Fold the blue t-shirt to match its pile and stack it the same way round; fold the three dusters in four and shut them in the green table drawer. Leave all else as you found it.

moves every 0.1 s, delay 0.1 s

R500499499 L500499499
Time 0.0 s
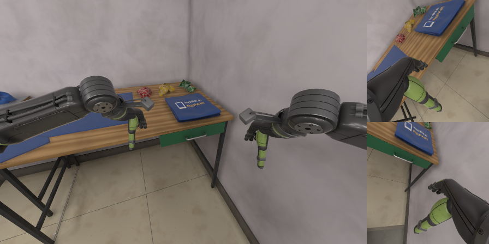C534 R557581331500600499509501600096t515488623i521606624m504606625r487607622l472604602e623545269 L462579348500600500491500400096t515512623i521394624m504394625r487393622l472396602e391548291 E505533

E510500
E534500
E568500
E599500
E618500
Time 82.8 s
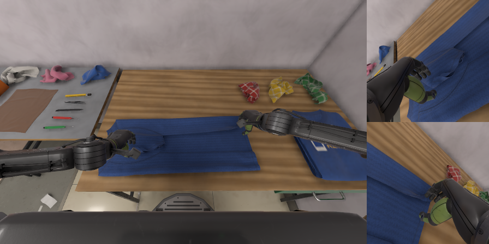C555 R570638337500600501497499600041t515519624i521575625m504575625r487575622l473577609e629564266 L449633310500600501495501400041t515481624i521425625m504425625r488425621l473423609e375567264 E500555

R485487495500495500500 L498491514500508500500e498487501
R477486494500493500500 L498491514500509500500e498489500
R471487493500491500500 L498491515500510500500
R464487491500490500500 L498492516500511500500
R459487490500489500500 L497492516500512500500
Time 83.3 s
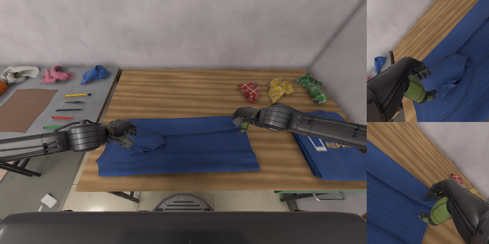C555 R560631335500600500486500599041t515519624i521575625m504575625r487575622l473577609e627563269 L448628319500600500479500402041t515481624i521425625m504425625r488425621l473423609e374562264 E500555

R455487489500488500500e484502526 L497493516500513500500
R452488488500486500500e481501529 L497493516500514500500
R450489488500485500500 L497494515500514500500
R449491487500486500500 L497494515501514500500
R449491487500486500500 L498495515501515500500
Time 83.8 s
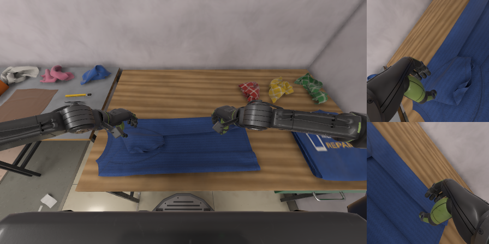C555 R536625329501600500463500593041t515519624i521575625m504575625r487575622l473577609e619565283 L447625328500600499456499410041t515481624i521425625m504425625r488425621l473423609e374558264 E500555

R450492487500485500500e467502531 L498496514500515500500
R452494487500485500500e466500529 L498496513500514500500
R455496487500486500500 L498497512500513500500
R459497487500486501500 L499498511500513500500
R462498487500487501500 L499499511500513500500
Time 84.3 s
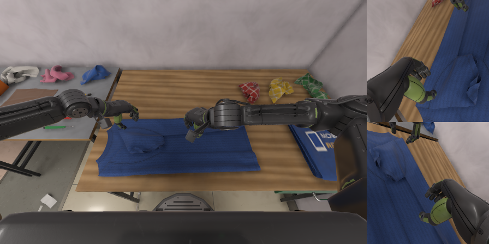C555 R509621322501600500440500580041t515519624i521575625m504575625r487575622l473577609e602567299 L446624335500600500434500425041t515481624i521425625m504425625r488425621l473423609e375557267 E500555

R464500488500487500500 L499499511501513500500
R464500488500487500500 L499499510501513500500
R464500487500487501500e470499513 L498500509500513500500
R465501487500486501500 L499500509500513501500
R466502487500486500500 L499501509500513501500
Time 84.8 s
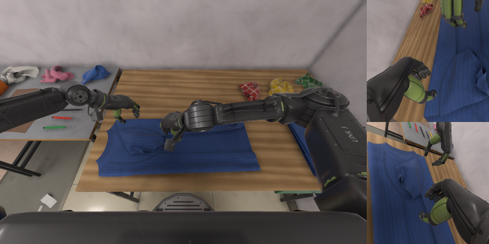C555 R489622315501600500422500562041t515519624i521575625m504575625r487575622l473577609e585568307 L445624341500600500418500443041t515481624i521425625m504425625r488425621l473423609e378557272 E500555

R466502487500486500500 L500502508500513500500
R466502486500486500500 L499501508500513500500
R466503486500486501500 L499501508501513500500
R466504485500486501500 L499503508501513500500
R467506485500486500500e467499503 L499504507500513500500e509504514
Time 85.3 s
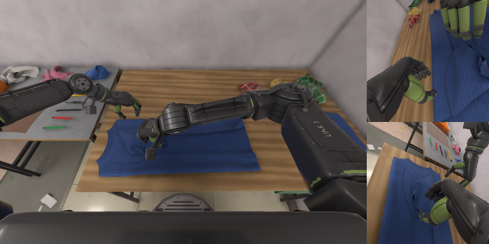C556 R470624309501600500408501540041t515519624i521575625m504575625r487575622l473577609e569569311 L444625347500600500407500464041t515481624i521425625m504425625r488425621l473423609e382560278 E500555

R467506485500485500500 L499503507500513501500e511502515
R467506486500485501500 L499503507500513501500
R468508485500485501500 L499505506500513500500
R470509485500486501500e470518493 L499506505500512500500
R475507488500488501500e476525490 L500504503500510500500
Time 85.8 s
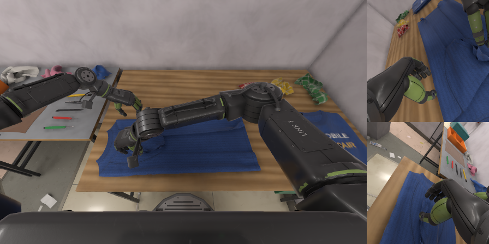C556 R452628301501600500401501513041t515519624i521575625m504575625r487575622l473577609e551569312 L443628351500600500401500488041t515481624i521425625m504425625r488425621l473423609e387563285 E500555

R483506490500491500500e483522490 L500503502500507500500
R492502495e491511494 L500500501500504501500
hold
hold
hold
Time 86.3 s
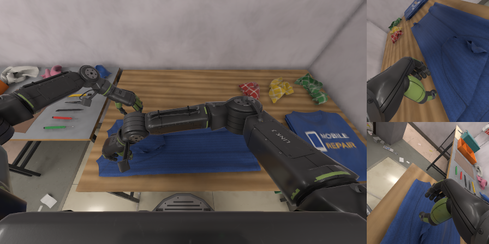C556 R443631297501600500400501500041t515519624i521575625m504575625r487575622l473577609e543578308 L443630352500600500400500500041t515481624i521425625m504425625r488425621l473423609e391564288 E500555

L501499499
hold
R502499499
L502499499
R502499499
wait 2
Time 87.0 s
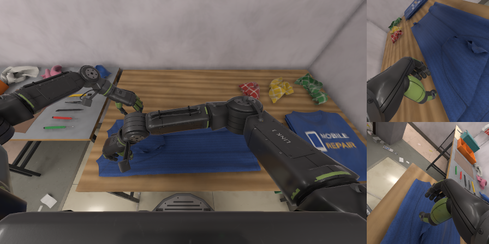C556 R444631297501600500400501500041t515519624i521575625m504575625r487575622l473577609e544578308 L443630352500600500400500499041t515481624i521425625m504425625r488425621l473423609e391564288 E500555

B500501500
B499508500
B499520501
B498533501
B497541501
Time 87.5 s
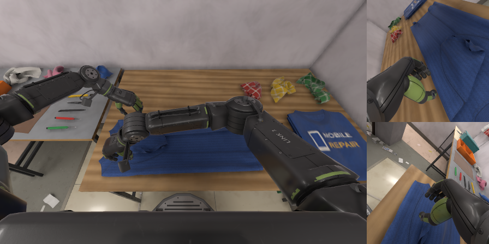C556 R442630297500600500400500500041t515519624i521575625m504575625r487575622l473577609e543578308 L442630352499600500400499500041t515481624i521425625m504425625r488425621l473423609e390564288 E500555

B496543501
B497539502
B498529501
B499514500
hold
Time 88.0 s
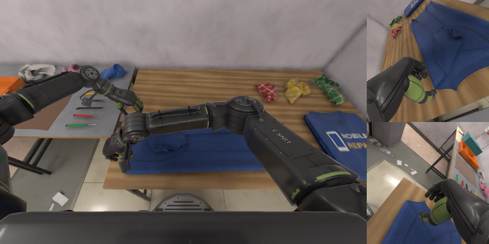C555 R445631297501600500400501500041t515519624i521575625m504575625r487575622l473577609e547578309 L444630352500600500400500499041t515481624i521425625m504425625r488425621l473423609e394564289 E500555

hold
hold
hold
hold
hold
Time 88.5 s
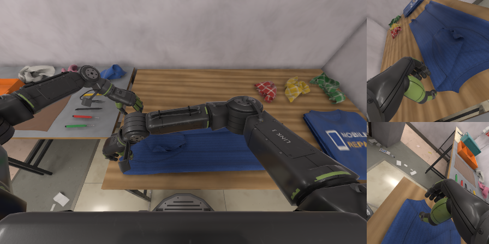C556 R443630297501600500400501500041t515519624i521575625m504575625r487575622l473577609e543578308 L443630352500600500400500499041t515481624i521425625m504425625r488425621l473423609e390564288 E500555

hold
hold
hold
R502506499e501511496 L504505498
R503514498e503522491 L507513498
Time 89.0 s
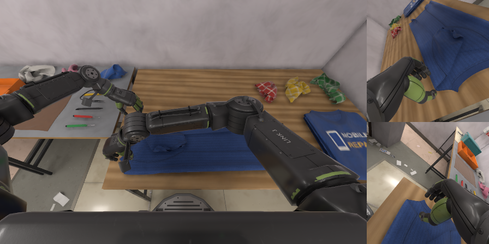C556 R444631297500600500400500500041t515519624i521575625m504575625r487575622l473577609e544578308 L443630352500600500400500499041t515481624i521425625m504425625r488425621l473423609e390564288 E500555

R505520498e505528488 L511519498
R506523498e505527487 L513521498
R505521498e504521490 L510520498
R503516498e501512494 L505516499
R501513499e500506496 L503512498
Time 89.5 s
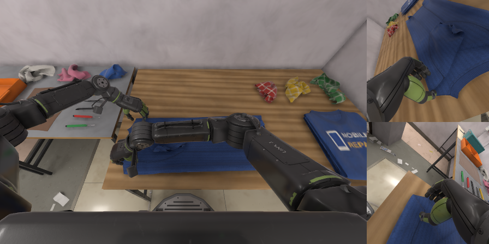C556 R445641296501600500400501500041t515519624i521575625m504575625r487575622l473577609e546590303 L448641352500600500400500499041t515481624i521425625m504425625r488425621l473423609e393568290 E500555

R500510499 L501509499
R501506499 L501505499
R501502499500500501500 L501502499
hold
hold
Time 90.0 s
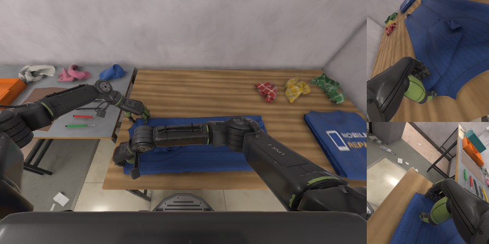C556 R446646296500600500400500500041t515519624i521575625m504575625r487575622l473577609e546592301 L448645352500600500400500499041t515481624i521425625m504425625r488425621l473423609e395571290 E500555

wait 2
R501500499 L501499499
R501502499 L501502499
R501504499 L501504499
R501504499 L501504499
R501504499 L501503499500501500500
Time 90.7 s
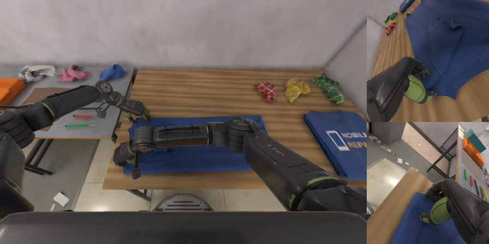C555 R445647296500600500400500500041t515519624i521575625m504575625r487575622l473577609e546593301 L448646352500600500400500499040t515481624i521426625m504426625r488425621l473423609e395572291 E500555

R501503500 L500503499m500500501
L500503499
Lm500499501
R502502500
Lm500498501
Rt500502500 Li501498501
hold
Lm500497501
hold
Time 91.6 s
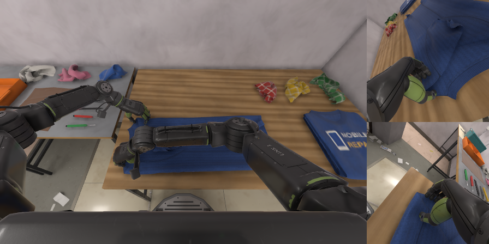C555 R445647297500600500400500500041t515519624i521575625m504575625r487575622l473577609e546593302 L448646352501600500400501500040t515481624i521427625m504426625r488425621l473423609e396572291 E500555

hold
Rt500505500i500495500m500496500r500495500l500495500 Lt500495500i500505500m500504501r500505500l500504500
hold
Ri500495500m500496500r500495500l500495500 Lt500495500i500506500m500505500r500505500l500504500
Rt500505500i500495500m500496500r500495500l500495500 Lt500496500i500506500m500506500r500505500l500504500
Rt500505500i500495500m500496500r500495500l500495500 Lt500496500i500506500r500505500l500504500
Rt500501500i500495500m500496501r500494500l500495500 Lt500496500i500506500m500505500r500505500l500505500
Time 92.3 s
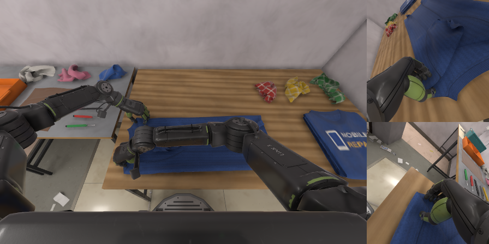C555 R445647297500600500400500500032t515521625i521568625m504569625r487568622l472569609e545593302 L449646352501600500400501500027t515475624i521432626m504433625r488432621l473429609e395572291 E500555

Ri500495500m500496501r500494500l500495500 Lt500496500i500507500m500505500r500505500l500505500
Ri500495500m500495500r500494500l500495500 Lt500495500i500507500m500505500r500505500l500505500
Ri500494500m500494500r500494500l500495500 Lt500495500i500508499m500505500r500505500l500505500
Ri500494500m500494500r500494500l500495500 Lt500495500i500508499m500505500r500505500l500506500
Ri500494500m500494500r500494500l500495500 Lt500495500i499508499m500505500r500505500l500506500
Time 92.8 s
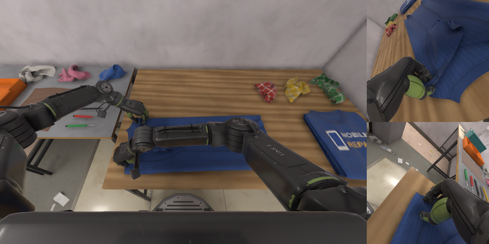C555 R445647297500600500400500500025t515521625i521560626m504562626r487558622l472561609e545593302 L449646352501600500400501500013t515468625i522440626m504440625r488440622l472437609e396572291 E500555

Ri500494500m500494500r500494500l500495500 L498503498t500495500i499505500m500505500r500505500l500506500
Ri500494500m500494500r500494500l500495500 Lt500494500i500501499m500505500r500505500l500506500
Ri500493499m500494499r500494500l500494500 Lt500494500i500500499m500505500r500505500l500506500
Ri500493498m500494499l500494500 Lt500493499m500506499r500505500l500506500
Rm500494500l501495500 Lt500492500m500506500r500505500l501506500
